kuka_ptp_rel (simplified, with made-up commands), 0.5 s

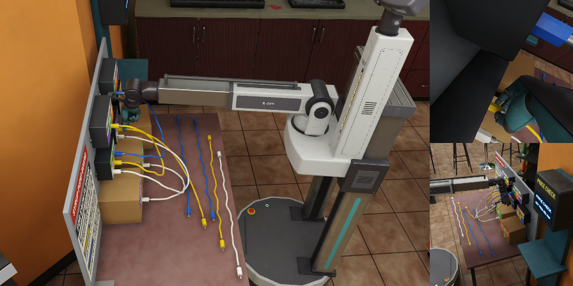R joints -1 89 260 -13 -77 95, 852 -8 982, 21 41 -89, 8 -91 -40, 8, tips 12 36 121, 23 60 122, 5 58 123, -8 29 64, -17 31 57. Torso joints 707. Base. Camera 472 1306 2095, -2 -75 -66, -100 -3 6

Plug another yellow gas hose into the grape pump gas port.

PTP_REL {A1 0.39, A2 0.20, A3 -13.7, A4 0.10, A5 -0.02, A6 -0.42}
GRIP(0.0)
SET_thumb({thumb_x -1.5, thumb_y -9.1, thumb_z 6.6})
SET_index({index_x 0.6, index_y 3.6, index_z 2.0})
SET_middle({middle_x 0.1, middle_y 3.9, middle_z 3.0})
SET_base({forward 0.7, left 0.2, turn_left 0.05})
